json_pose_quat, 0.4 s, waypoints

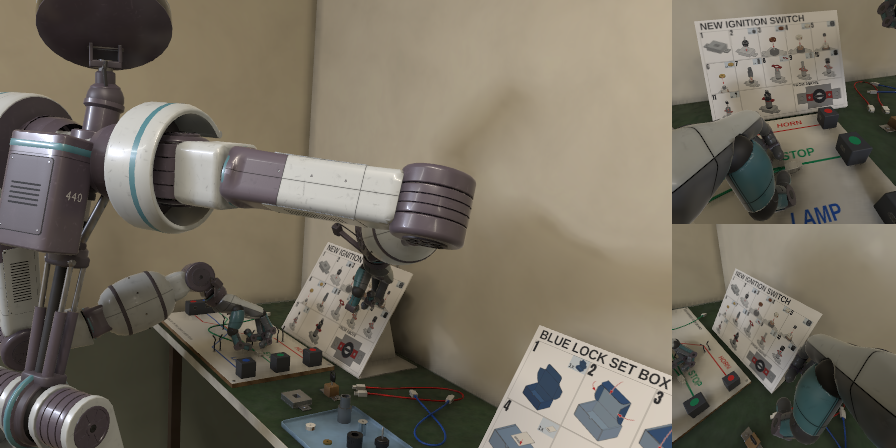R 488 -395 1003, -4 32 -95, 99 -13 -9, 16, tips 24 33 134, 26 84 135, 9 55 92. L 543 -80 821, -18 -40 -90, -90 44 -1, 10, tips 24 -37 133, 26 -80 135, 8 -55 93. Base. Camera -975 -980 1481, 90 41 -17, 42 -91 6
{"right": {"position": [0.488, -0.395, 1.003], "rotation": [0.135, -0.748, -0.644, -0.090], "gripper": 0.016, "thumb": [0.024, 0.033, 0.134], "index": [0.026, 0.084, 0.135], "middle": [0.009, 0.055, 0.092]}, "left": {"position": [0.543, -0.080, 0.821], "rotation": [0.188, 0.513, -0.828, 0.124], "gripper": 0.010, "thumb": [0.024, -0.037, 0.133], "index": [0.026, -0.080, 0.135], "middle": [0.008, -0.055, 0.093]}, "base": [0.000, 0.000, 0.000]}

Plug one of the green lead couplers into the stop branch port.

{"right": {"index": [0.025, 0.084, 0.135], "middle": [0.009, 0.054, 0.091]}, "left": {"position": [0.538, -0.088, 0.815], "rotation": [0.185, 0.518, -0.826, 0.122], "gripper": 0.009, "thumb": [0.025, -0.036, 0.133], "index": [0.026, -0.079, 0.135], "middle": [0.008, -0.054, 0.093]}}
